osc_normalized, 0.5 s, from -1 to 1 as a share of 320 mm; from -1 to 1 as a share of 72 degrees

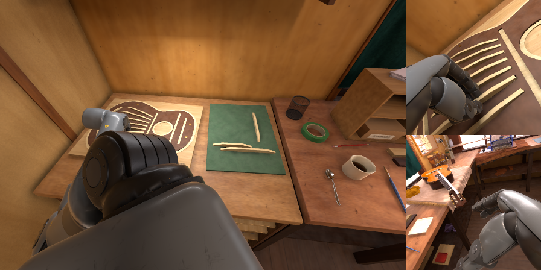R 416 -426 1244, 47 60 -65, 77 -64 -3, 96, tips 17 -13 122, 29 106 123, 6 107 125, -18 107 121. L 11 713 904, -1 7 -100, -40 -92 -7, 2, tips 17 -37 123, 24 -56 125, 6 -55 124, -14 -42 56. Base. Head 62 48. Camera 86 70 1478, 31 59 -75, 89 -46 0

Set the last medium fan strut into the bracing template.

[0.000, 0.000, 0.000, 0.000, 0.000, 0.000, -1.00, 0.000, 0.000, 0.000, 0.000, 0.000, 0.000, 0.000, 0.000, 0.000, 0.000, 0.000, 0.000, -0.001, 0.004, -0.012, -0.011, -0.035, -0.026, 1.00, 0.000, 0.000, 0.000, -0.003, 0.004, -0.005, 0.000, 0.000, 0.000, 0.000, -0.003, 0.000, 0.000, 0.000, 0.000, 0.000, 0.000]
